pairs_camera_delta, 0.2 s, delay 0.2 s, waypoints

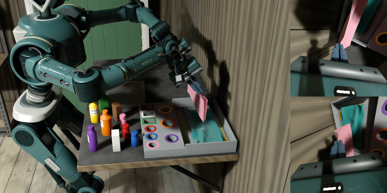R 198 -22 1216, 59 66 46, -80 56 22, 2. L 181 -116 1379, 59 67 46, -80 56 21, 2. Base. Camera 1608, -3 -87 -50

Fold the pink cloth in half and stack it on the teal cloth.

R: position x=+0 y=+0 z=+0 rotation rx=+0.1 ry=-0.3 rz=+0.8 grip=-2 | L: position x=+0 y=+0 z=+1 rotation rx=+0.1 ry=-0.2 rz=+0.7 grip=-2 | base forward=+1 left=-3 turn_left=-3.1
